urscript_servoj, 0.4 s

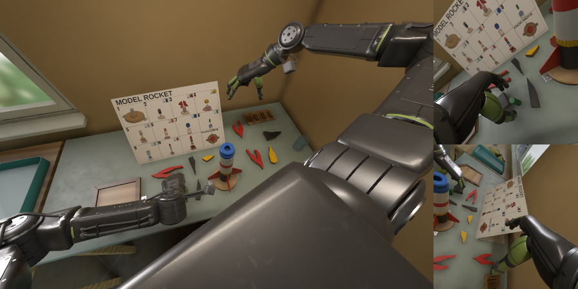R joints -21 102 9 100 129 -50 -54, 423 -402 273, 1 0 -100, 62 78 0, 96, tips 15 -12 123, 24 106 124, 6 106 125, -10 40 66, -22 39 60. L joints 59 14 -109 118 15 -88 100, 312 -44 68, 0 0 -100, -97 26 0, 57, tips 15 -11 124, 24 -83 126, 6 -83 125, -10 -40 66, -21 -39 60. Torso joints 479. Base. Camera 81 -42 674, 46 -31 -83, -56 -83 0
servoj([-0.3647, 1.7837, 0.1642, 1.7372, 2.2594, -0.8785, -0.9450]) # right
rq_move(0) # right
set_thumb([0.015, -0.012, 0.123]) # right
set_index([0.024, 0.106, 0.124]) # right
set_middle([0.006, 0.106, 0.125]) # right
set_ring([-0.010, 0.040, 0.066]) # right
set_little([-0.022, 0.039, 0.060]) # right
servoj([1.0382, 0.2367, -1.9037, 2.0526, 0.2547, -1.5399, 1.7422]) # left
rq_move(104) # left
set_thumb([0.015, -0.011, 0.124]) # left
set_index([0.024, -0.083, 0.126]) # left
set_middle([0.006, -0.083, 0.125]) # left
set_ring([-0.010, -0.040, 0.066]) # left
set_little([-0.021, -0.039, 0.060]) # left
set_torso([0.479])
set_base([0.000, 0.000, 0.0000])

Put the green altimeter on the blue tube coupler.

set_little([-0.021, 0.039, 0.060]) # right
servoj([1.0145, 0.2357, -1.9185, 2.0176, 0.2267, -1.5116, 1.7432]) # left
rq_move(130) # left
set_thumb([0.015, -0.016, 0.124]) # left
set_index([0.024, -0.078, 0.126]) # left
set_middle([0.006, -0.078, 0.125]) # left
set_base([0.000, 0.000, -0.0001])
